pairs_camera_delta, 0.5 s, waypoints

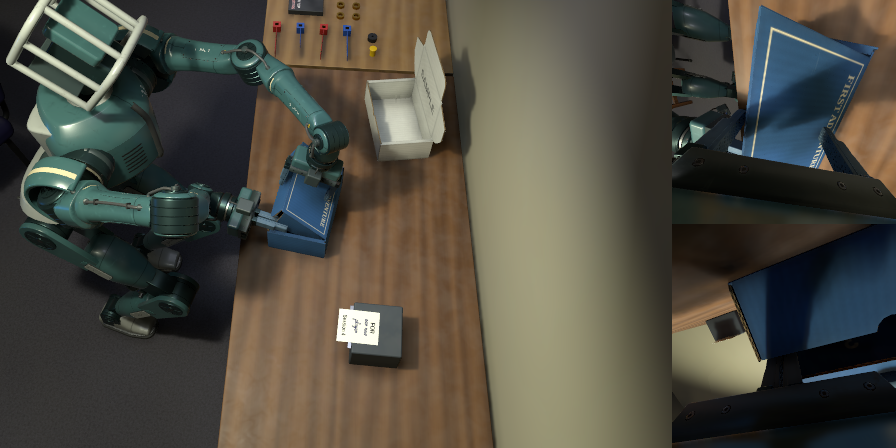R -124 4 1502, 95 30 2, 27 -85 45, 2. L -73 -87 1521, -30 46 84, 93 33 16, 103. Base. Camera 1374, 6 -52 -85

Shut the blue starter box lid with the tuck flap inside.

R: position x=-1 y=-1 z=+0 rotation rx=+0.2 ry=-0.1 rz=+0.0 grip=+14 | L: position x=+3 y=+2 z=+3 rotation rx=-0.1 ry=+0.6 rz=-0.6 grip=-1 | base forward=+0 left=+0 turn_left=+0.0
